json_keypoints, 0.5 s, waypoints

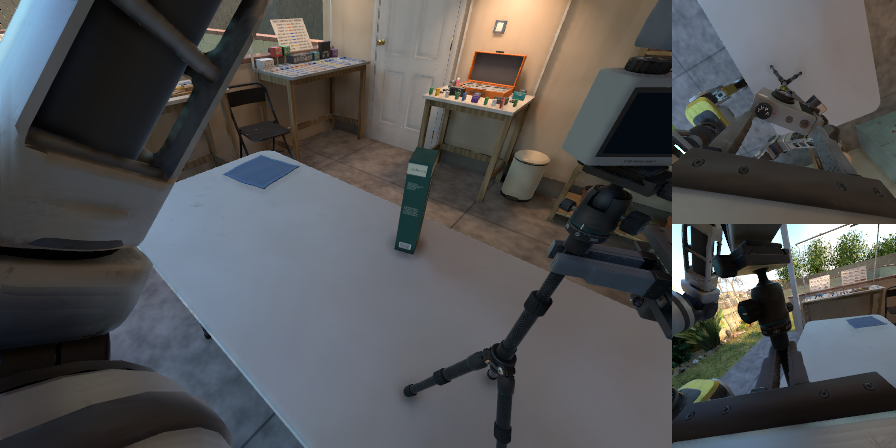R 428 1 410, -28 96 -4, 96 28 0, 12. L 426 -4 611, 0 1 -100, 73 -68 0, 84. Base. Camera 108 53 624, 62 49 -61, 62 -79 0
{"right": {"points": [460.9, -114.1, 414.7, 412.6, -3.2, 410.4, 442.9, 5.5, 410.5]}, "left": {"points": [425.6, -4.4, 731.2, 463.7, -39.0, 611.0, 387.7, 31.6, 611.4]}, "base": [0.0, 0.0, 0.000]}

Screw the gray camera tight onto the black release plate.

{"right": {"points": [461.0, -114.2, 415.0, 413.8, -3.0, 410.5, 442.0, 5.1, 410.6]}, "left": {"points": [429.7, -0.5, 719.1, 478.5, 15.9, 598.9, 379.9, -16.4, 599.2]}, "base": [-0.1, 0.0, 0.000]}
